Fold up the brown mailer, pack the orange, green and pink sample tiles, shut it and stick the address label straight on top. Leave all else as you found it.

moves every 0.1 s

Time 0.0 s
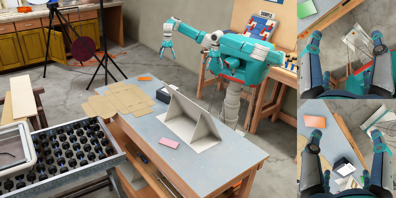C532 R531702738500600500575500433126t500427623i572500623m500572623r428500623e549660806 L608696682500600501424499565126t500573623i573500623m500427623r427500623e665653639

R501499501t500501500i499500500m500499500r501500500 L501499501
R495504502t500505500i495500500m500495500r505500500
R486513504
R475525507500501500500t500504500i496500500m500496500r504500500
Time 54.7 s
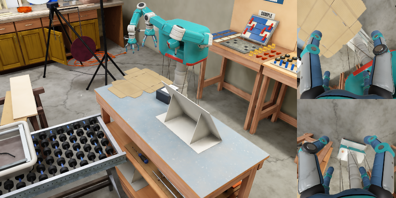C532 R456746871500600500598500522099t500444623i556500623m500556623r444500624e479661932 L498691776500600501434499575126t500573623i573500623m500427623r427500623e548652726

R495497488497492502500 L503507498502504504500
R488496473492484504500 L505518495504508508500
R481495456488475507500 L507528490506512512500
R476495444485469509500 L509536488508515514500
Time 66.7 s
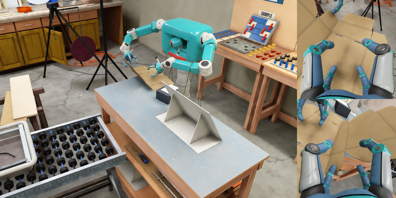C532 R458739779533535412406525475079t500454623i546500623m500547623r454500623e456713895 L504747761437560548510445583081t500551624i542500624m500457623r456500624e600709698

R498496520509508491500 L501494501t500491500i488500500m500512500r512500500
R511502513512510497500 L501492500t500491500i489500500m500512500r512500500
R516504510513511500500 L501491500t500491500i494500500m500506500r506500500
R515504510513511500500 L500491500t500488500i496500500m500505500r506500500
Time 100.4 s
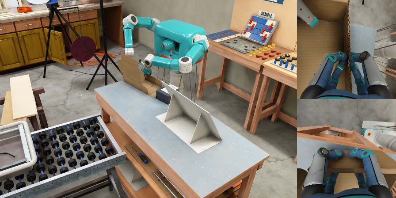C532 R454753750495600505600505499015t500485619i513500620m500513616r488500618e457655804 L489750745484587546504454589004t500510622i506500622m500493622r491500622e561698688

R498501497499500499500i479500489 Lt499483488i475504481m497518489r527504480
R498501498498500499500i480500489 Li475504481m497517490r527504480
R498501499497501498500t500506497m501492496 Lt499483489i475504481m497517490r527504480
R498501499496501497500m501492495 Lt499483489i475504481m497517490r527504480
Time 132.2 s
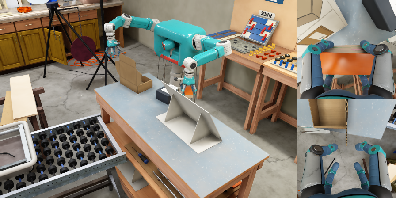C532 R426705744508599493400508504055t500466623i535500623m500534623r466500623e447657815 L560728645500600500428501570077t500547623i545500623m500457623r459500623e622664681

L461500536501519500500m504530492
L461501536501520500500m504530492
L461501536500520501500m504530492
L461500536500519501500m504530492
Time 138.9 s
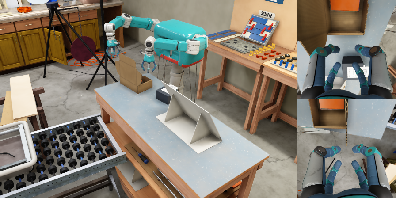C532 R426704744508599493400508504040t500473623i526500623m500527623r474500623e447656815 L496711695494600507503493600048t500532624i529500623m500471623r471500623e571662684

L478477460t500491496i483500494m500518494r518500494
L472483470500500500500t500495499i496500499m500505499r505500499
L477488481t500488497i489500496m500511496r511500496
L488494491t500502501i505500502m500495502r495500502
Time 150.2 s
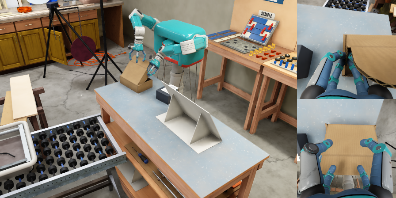C532 R472704723490599491502510599082t500453623i547500623m500548623r453500623e470644800 L494729713444564448419444519005t500509624i509500623m500491624r492500624e563664687

L504497500t500503500i503500500m500497500r497500500
L509494506t500504500i504500500m500496500r496500500
L515490512t500512499i512500500m500487499r486500499
L518490515t500519499i519500500m500479498r480500499
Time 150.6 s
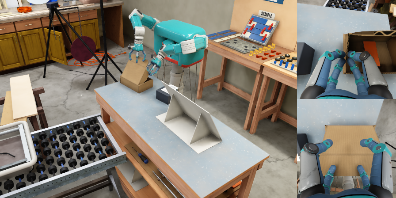C532 R472704723490599491502510600082t500453623i547500623m500548623r453500623e470644800 L498727715444565449419444519015t500514624i514500623m500486624r487500624e564663687

L519493514t500515500i515500501m500484499r483500500e499494501
L519496504e506495498
L519498491r496500500e518497492
L520499480502500498500m500499500e532495488
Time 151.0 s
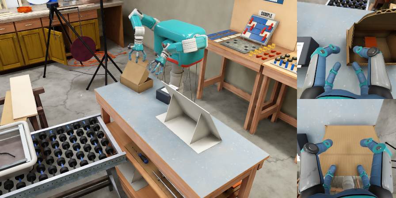C532 R472704723490599491502510600082t500453623i547500623m500547623r453500623e470644800 L506725716444564448419444519045t500529624i528500623m500471623r471500623e567661686

Rm500500501 L519499477504500495500i501500500e539494486
L513498485e527497491
L505498495501500499500e510499497
Le501499500
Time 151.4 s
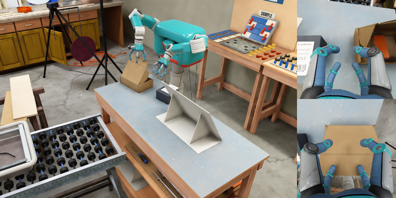C532 R473704723490599491502510600081t500453623i547500623m500547624r453500623e470643800 L511725710446569451417447517045t500529624i529500623m500471623r471500623e578659682

R500499501m500501500
hold
L501499500502500499500t500504500i504500500m500497500r496500500
L499504496511502496500t500512500i512500500m500488500r488500500
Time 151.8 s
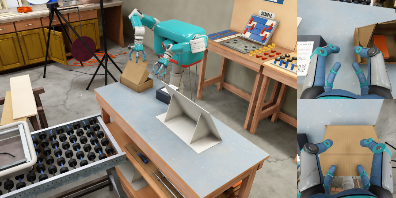C532 R472704723490599491502510600081t500453623i547500623m500547624r453500623e470644800 L511726709447570452416447516046t500530624i530500623m500470623r471500623e579659682

Rm500502499 L498508491520505494500t500519500i519500500m500481500r480500500
L498510488524507494500r483500500
L498510489526507493500
L496510490526507493500
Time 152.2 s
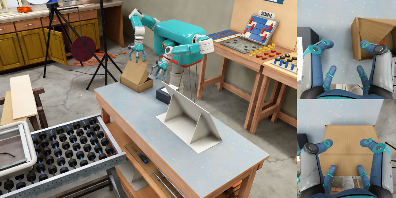C532 R472704723490599491502510600082t500453623i547500623m500548623r453500623e470643800 L510731705452586483412452506081t500548624i547500624m500453623r453500623e593659679

L494510490526507495500
L493511490526507496500
L491512492525507497500
L488513495526507498500i501500500
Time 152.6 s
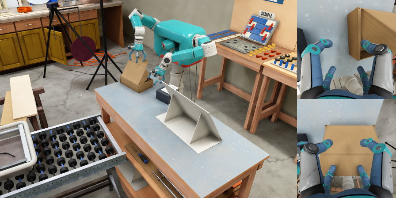C532 R472704723490599491502510600082t500453623i547500623m500548623r453500623e470643800 L507736702457588521410457498084t500549624i548500623m500452623r451500623e596665678

L485513496527507500500
L483513497527507501500
Rm500501501 L482513499526507502500
L485510500521505503500
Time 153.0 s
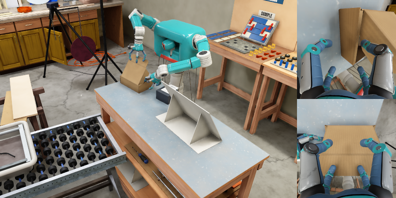C532 R472704723490599491502510600082t500453623i547500623m500548623r453500623e470643800 L500742701461572558409459490084t500549624i549500623m500452623r451500623e589683676

Rm500500501 L490507500515503503500
L495503500508502501500
hold
Lt500501499
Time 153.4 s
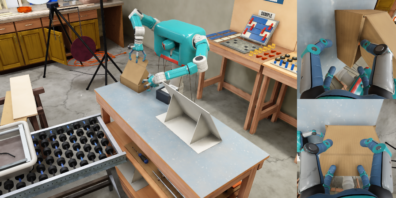C532 R472704723490599491502510600082t500453623i547500623m500548624r453500623e470643800 L497744701462561569410458487083t500548624i549500623m500452623r451500623e585691678

hold
L501499501499499500500
Rm500500499 L501501505499497500500
L501503508500495500500
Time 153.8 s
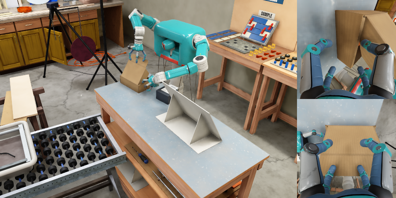C532 R472704723490599491502510600082t500453623i547500623m500548624r453500623e470643800 L497744701460562567410458486084t500549623i549500623m500452623r451500623e586691677

L501505506t500500501
L501507503
L501507502501500498500
L501507501502500497500t500499500
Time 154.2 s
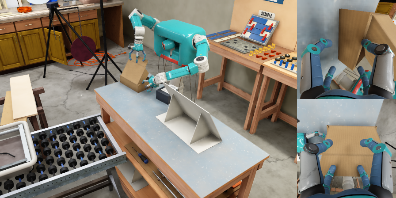C532 R472704723490599491503510599082t500453623i547500623m500548623r453500623e470643800 L497747703458562567411458483086t500551623i549500623m500452623r451500623e587692677

L501507501502500497500
Rr498500500 L501506500501500497500t500496500
L501506500
Lt500494501
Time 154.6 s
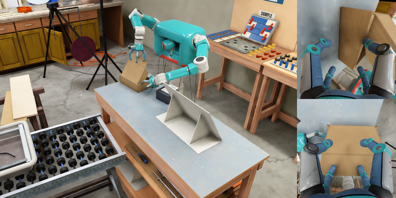C532 R473704723490599491503510599082t500453623i547500623m500548623r454500623e470643800 L497747703458560568411459482088t500553623i549500623m500452623r451500623e587693678

Rr497500500 L501506501500498497500t500493501
R500499502 L501506504500492496500t500492501
R499499503500501500500 L500506506500485496500
R499498504 L500507508498482498500t500492500
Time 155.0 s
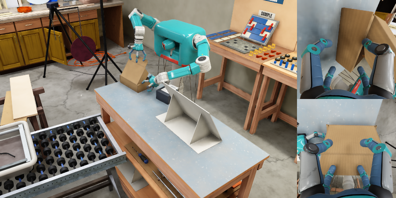C532 R472704724490599491504510599082t500453623i547500623m500548623r452500623e470643800 L496747705449561561414458469087t500552623i549500623m500452623r451500623e590691677

R500499504 L500508508496481500500t500491500e513486497
R500499503e500495503 L499509507495482501500e507481498
R500499504500501500500 L499509506495484501500t500490500
R503503506 L501507503497490499500
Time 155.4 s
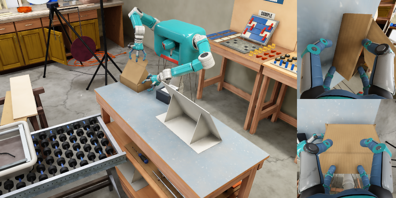C532 R473704726490599490505510599082t500453623i547500623m500548623r452500623e469641802 L495748707433561541427450454086t500551623i549500623m500452623r451500623e595684676

R508510509 L502506501t500490500
R510511509 L502505500501499497500
R511511510501500499500 Lt500489500
R510513509503500497500
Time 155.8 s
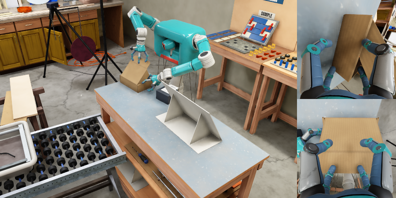C532 R477709730491599491505509599082t500453623i547500623m500548623r452500623e468640804 L495748707432561540427450453086t500551623i549500623m500452623r451500623e594682676

R509515508505500495500r499500501
R508519507506499494500 Lt500488500
R506521505505499495500m500501501 Lt500486500
R504523503502499499500r497500501 Lr497500499
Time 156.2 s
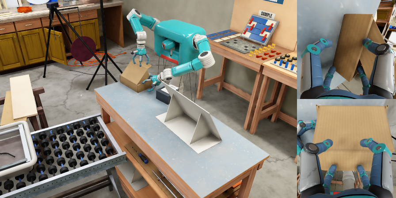C532 R480717732499600498505502600081t500453623i547500623m500547623r454500623e466644802 L495749707432561539428449454088t500553623i549500623m500452623r454500624e594682676

R501523501498500503500r496500500 Lt500485499r496500499
R497522498493500508500r496500500 Lt500484499r495500499
R494520495490500511500 Lt500485499
R494515494493500508500r499500500 Lt500485499r494500499
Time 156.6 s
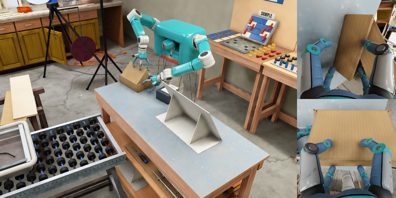C532 R478725731487599489504512599083t500453623i547500623m500549623r451500623e467644802 L495749707432561539428449454085t500550623i549500623m500452623r453500623e594682676

R494510494r501500500
R495506495r502500500 Lr495500500
Lt500486499
R498501499500500500500m500497500r503500500
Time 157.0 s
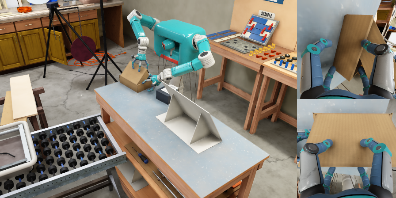C532 R477727730486598488504513599084t500452623i548500623m500550623r451500623e467646801 L495749707432561540427450453082t500547623i549500623m500452623r449500623e594682676

Lt500486500
R499500499 Lt500490500r501500500
Rm500496500 L501503502501502497500t500492500r503500500
R498500499499500501500r504500499 L502503499504508496500t500493500
